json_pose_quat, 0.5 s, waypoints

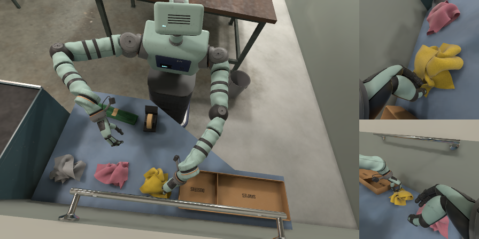R 593 -174 170, 2 59 -81, 98 16 14, 30, tips 13 18 104, 18 60 105, 3 61 105. L 760 71 14, 4 5 -100, -74 67 0, 0, tips 13 -35 103, 18 -48 104, 3 -48 104. Base. Camera 810 31 875, -44 5 -90, -11 99 11
{"right": {"position": [0.593, -0.174, 0.170], "rotation": [0.187, -0.599, -0.739, -0.244], "gripper": 0.030, "thumb": [0.013, 0.018, 0.104], "index": [0.018, 0.060, 0.105], "middle": [0.003, 0.061, 0.105]}, "left": {"position": [0.760, 0.071, 0.014], "rotation": [0.031, -0.403, 0.915, 0.015], "gripper": 0.000, "thumb": [0.013, -0.035, 0.103], "index": [0.018, -0.048, 0.104], "middle": [0.003, -0.048, 0.104]}, "base": [0.000, 0.000, 0.000]}

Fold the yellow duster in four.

{"right": {"position": [0.592, -0.175, 0.171], "gripper": 0.029, "thumb": [0.013, 0.019, 0.104]}, "left": {"position": [0.745, 0.061, 0.080], "rotation": [0.031, -0.406, 0.913, 0.016], "thumb": [0.014, -0.043, 0.100], "index": [0.017, -0.041, 0.102], "middle": [0.003, -0.046, 0.103]}}
